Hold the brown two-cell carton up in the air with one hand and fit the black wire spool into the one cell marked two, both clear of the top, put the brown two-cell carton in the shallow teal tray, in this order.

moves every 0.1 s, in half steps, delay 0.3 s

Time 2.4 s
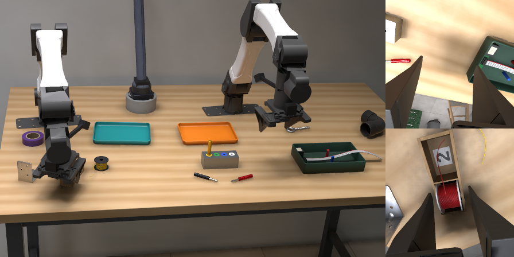C527 R434730609502600502598499481052 L571705652499600499596501528075

hold
hold
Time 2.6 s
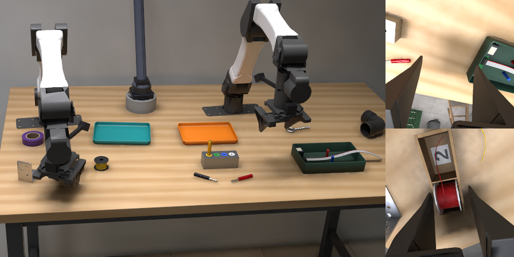C527 R434730609502600501598498481052 L571705652499600499596501528075

hold
R496496498499498502496 L496500498500502500481
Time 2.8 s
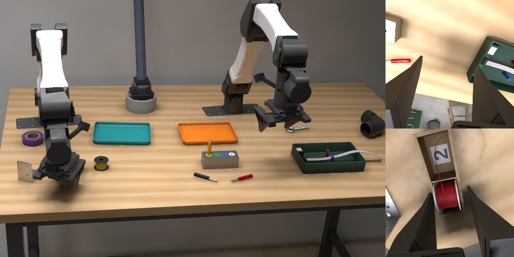C527 R434730608502600501598498481032 L571705652499600499596501528075

R498474505501496498500 L471494492493506501500
R497448512502494496500 L442490483488514503500
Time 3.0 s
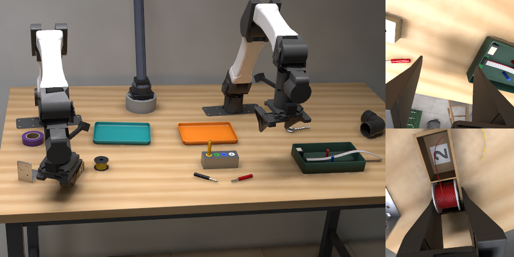C527 R434730608502600501598498481033 L571705652499600499596501528075

R490428522500482489500 L402482474480522506500
R482420531498472484500 L373480466474528508500
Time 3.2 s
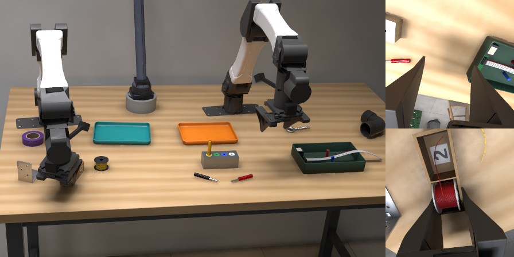C527 R434730608502600501598498481033 L571705652499600499596501527058

R473422541498460479500 L355482462472532509500
R470428544496454474500 L345486460472532509500
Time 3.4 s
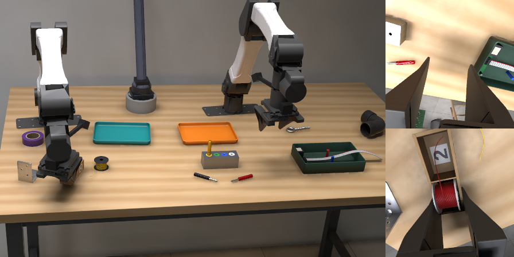C527 R434725608503600499598497482033 L565704651499600496598502521056

R466432546494450473500 L342492457472532509500
R467434549493448471500 L343496455472530509500
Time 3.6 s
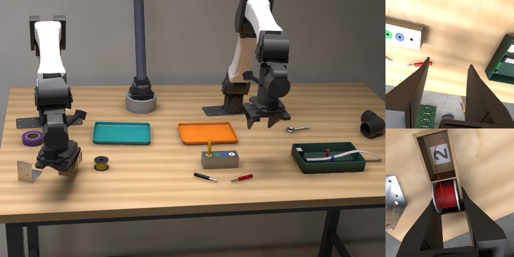C527 R432720609506600498599494486033 L557703650497600492599504514056

R470438552491446470500 L347498455473530508500
R473444556491444470500 L349500455473530506500
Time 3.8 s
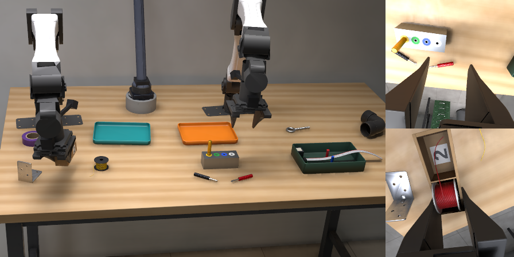C527 R430715612511599497599489496033 L545702647494599487600506504056

R477446558491444470500 L349504455473528506500
R482450560491444470500 L350508454473528506500
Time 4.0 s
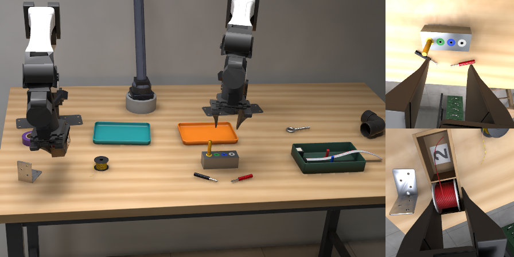C527 R426709616519598496598481509033 L531702644490598480599508492056

R489452561490446469500 L352510454472530505500
R497458562490446469500 L352512454471532507500
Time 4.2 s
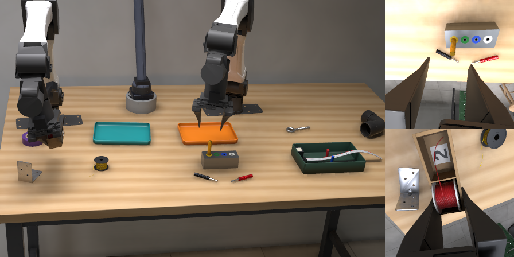C527 R424706618524597496596477517033 L522702643488597477598509485056

R503464558491450472500 L349516455469534506500
R510470551492454474500 L348520457469536506500
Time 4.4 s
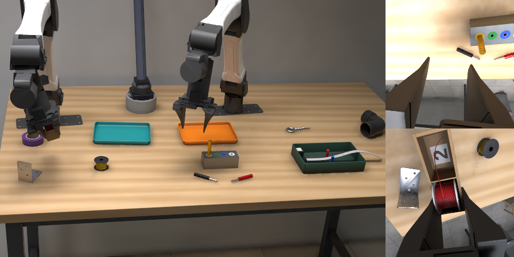C527 R421701623531595497590471531033 L508703640483595472596509474056

R513476541493462477500 L347524455469538506500
R515482531495470482500 L349528455467540505500
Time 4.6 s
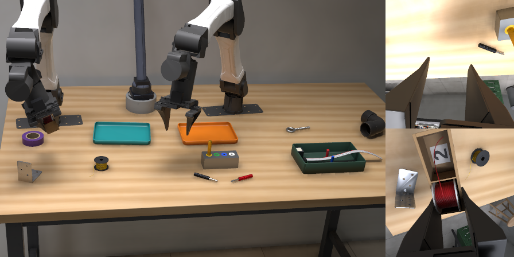C527 R421699626536593497586468539033 L499704638480593469594509467056

R513488521496478485500 L351534456466542507500
R510492513498486490500 L354540460467544510500
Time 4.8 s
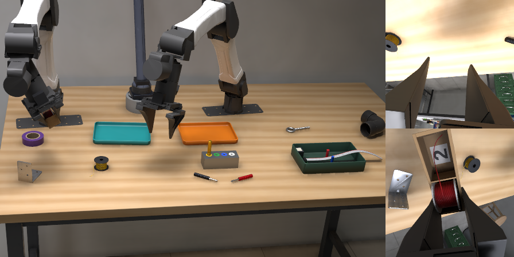C527 R421697629541591499580464548033 L488705636476591466590508458056

R507496510 L366542463469542510500
L380540465472536509500
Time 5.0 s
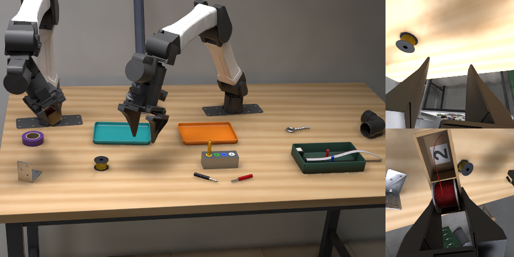C527 R422696631545589501574462555033 L474709634470588462584506446056

L406536470480524506500
L434530475488510503500
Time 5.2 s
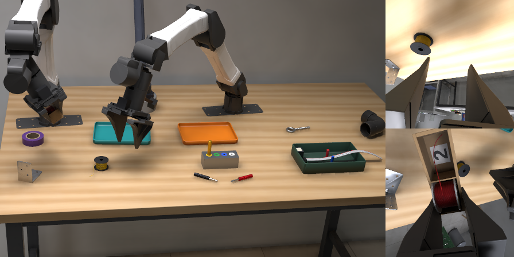C527 R422696632546589502572461557033 L464713632465585460578503438056

L460518482
L481510489
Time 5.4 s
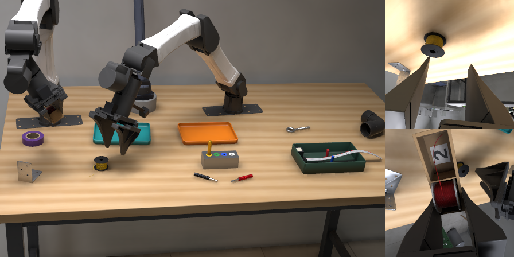C527 R422696632546589502572461557033 L458715631461583459574502433056

hold
hold
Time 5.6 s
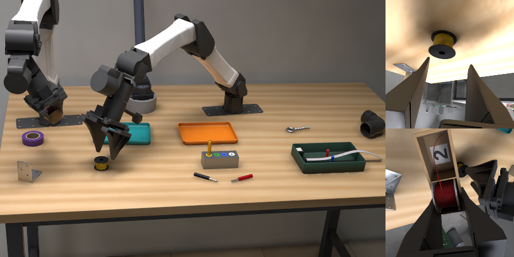C527 R422696632546589502572461557033 L452718629459581458572500430056

L487504499497500507496
L475506502496500514500
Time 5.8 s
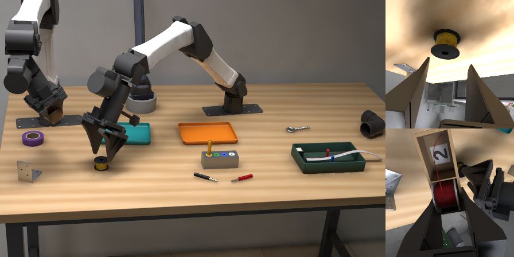C527 R422696632546589502572461557033 L451718629459581458572500430056

L472512503495500517500
L470508498495500517500
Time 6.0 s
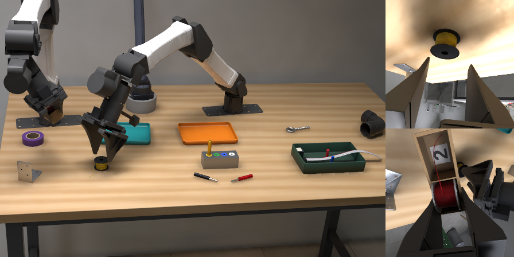C527 R422696632546589502572461557033 L451718628459581458572500430055

L478514495
L487518494
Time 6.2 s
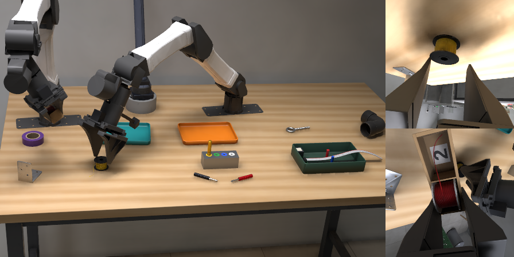C527 R422696632546589502572461557033 L450720629458580458572501430052

L492514494498500504500
L493508495
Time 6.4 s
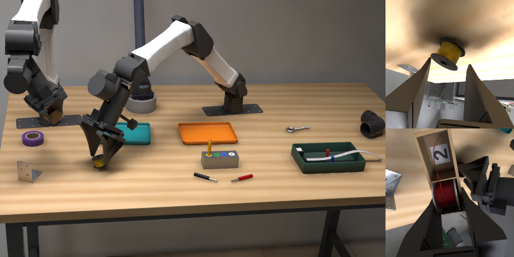C527 R422696632546589502572461557033 L448721629454578457571504430052

hold
hold
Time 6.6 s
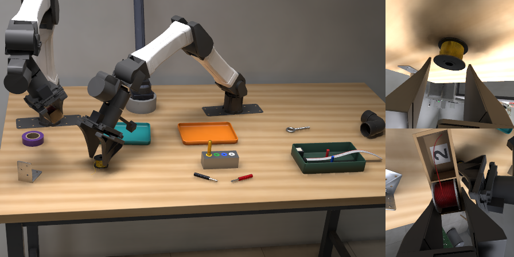C527 R422696632546589502572461557033 L448722629454578457571504430052

hold
hold
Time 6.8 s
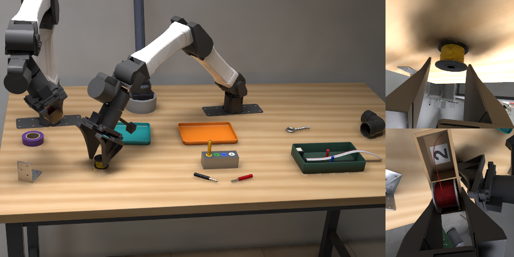C527 R422696632546589502572461557033 L448723629454577457571504430052

L495500498499500502482
hold
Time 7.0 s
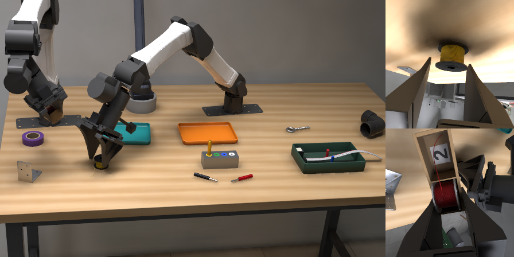C527 R422696632546589502572461557033 L448723629454577457571504430052

hold
L497502497499500502492
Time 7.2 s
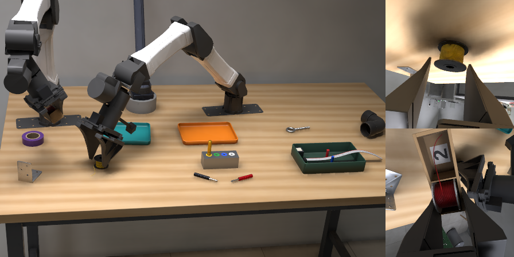C527 R422696632546589502572461557033 L448723629454577457571504430039

L496496498
L498472504
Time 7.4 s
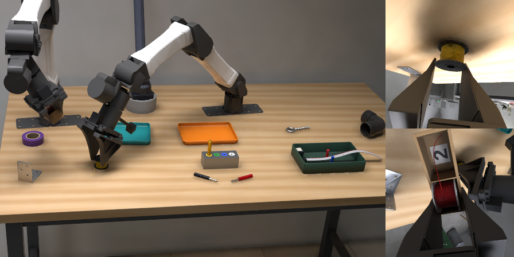C527 R422696632546589502572461557033 L447723629454577457571504430038

L499444513495500502504
L497416523483506510500
L494396534470510518500
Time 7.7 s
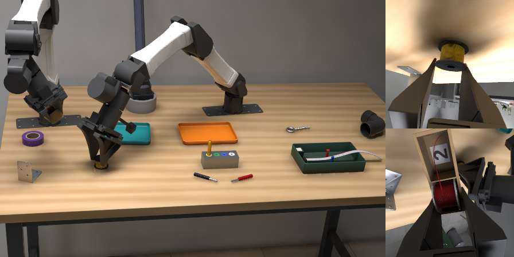C527 R422696632546589502572461557033 L448723629454577457571504430038

L486388551461516524500
R507496505 L475380557453518532500
